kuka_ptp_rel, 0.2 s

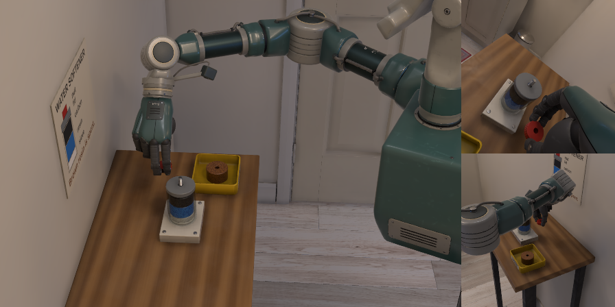R joints 95 19 -91 67 127 -76 -69, 584 56 104, 0 0 -100, -39 92 0, 23, tips 16 28 124, 24 65 125, 6 66 125, -10 42 56, -21 41 51. Torso joints 633. Base. Camera -75 1007 985, 38 -71 -60, -88 -47 0

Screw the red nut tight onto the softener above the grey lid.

PTP_REL {A1 0.65, A2 -4.73, A3 2.58, A4 -5.78, A5 1.03, A6 -10.70, A7 -10.35}
GRIP(7.6)
